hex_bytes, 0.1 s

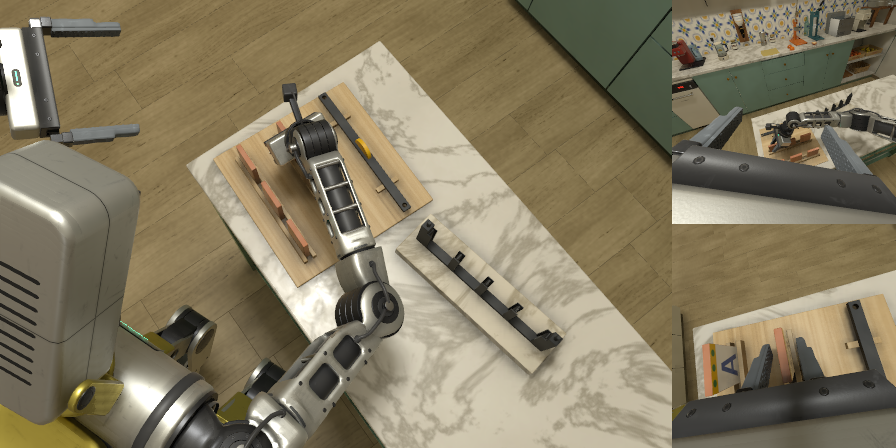R -104 1053 520, -31 83 46, 83 0 56, 34. L -259 613 376, 87 40 30, 19 29 -94, 110. Base. Camera 1117, -1 95 31, 100 1 0

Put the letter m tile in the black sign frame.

800800800800800800FFF800800800800800800000800800800
